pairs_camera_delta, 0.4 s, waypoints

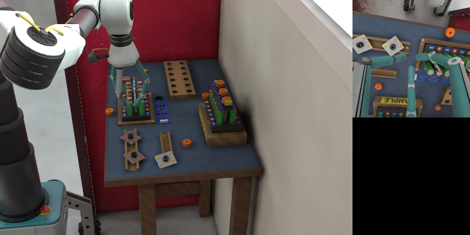R -137 -37 1361, 4 80 60, 25 -58 77, 21, tips 0 -17 199, 15 8 199, -15 9 199. Camera 804, -1 -84 -55

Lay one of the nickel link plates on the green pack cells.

position x=+4 y=+60 z=-19 rotation rx=-3.5 ry=-2.5 rz=+0.4 thumb thumb_x=+0 thumb_y=+0 thumb_z=+0 index index_x=+1 index_y=+0 index_z=+0 middle middle_x=+0 middle_y=+0 middle_z=+0
